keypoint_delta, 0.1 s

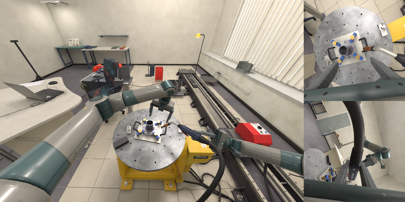R 254 515 368, -97 -22 12, 25 -86 44, 34. L 48 512 512, -13 98 16, 93 18 -32, 114. Base. Head 0 35. Camera 749, 0 58 81, 100 0 0

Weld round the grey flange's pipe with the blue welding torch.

R489501470503494510497510497 L465517510510493514504511458 B500500500
